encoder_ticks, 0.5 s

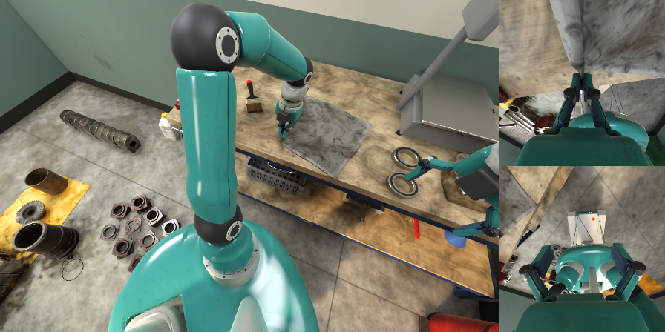R joints -43 37 63 -14 94 44, 435 55 263, 0 0 -100, 0 -100 0, 96. L joints 30 7 112 -23 52 14, 357 438 66, 0 1 -100, 53 -85 -1, 5. Torso joints 535. Camera 84 63 595, 18 47 -86, 93 -36 0
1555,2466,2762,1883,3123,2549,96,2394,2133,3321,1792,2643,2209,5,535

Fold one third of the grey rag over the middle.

1555,2465,2764,1883,3122,2549,96,2316,2188,3360,1761,2582,2305,0,535
